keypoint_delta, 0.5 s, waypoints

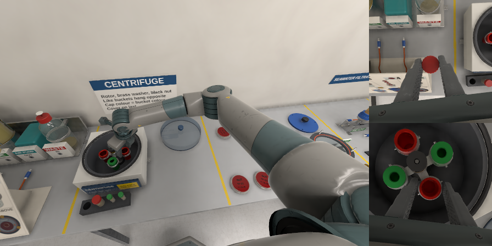R -296 624 414, -30 94 15, 44 0 90, 51. L -627 365 277, -8 95 30, 96 0 26, 32. Base. Head -18 46. Camera 743, 0 72 69, 100 0 0

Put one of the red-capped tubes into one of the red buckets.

R500473498503501505499501497 L526506514487499499504499497 B500500500
